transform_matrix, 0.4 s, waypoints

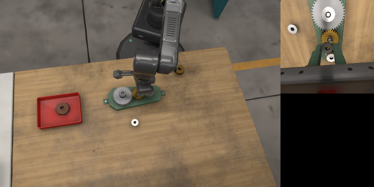R 597 37 98, 0 0 -100, -89 -45 0, 27. Base. Camera 952 85 929, -38 -5 -92, -29 96 7
matrix: 0.450 -0.893 0.001 0.597 -0.893 -0.450 0.005 0.037 -0.004 -0.003 -1.000 0.098; gripper: 0.027
base: 0.000 0.000 0.000

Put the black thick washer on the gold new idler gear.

matrix: 0.451 -0.893 0.000 0.591 -0.893 -0.451 0.002 0.031 -0.002 -0.001 -1.000 0.088; gripper: 0.017
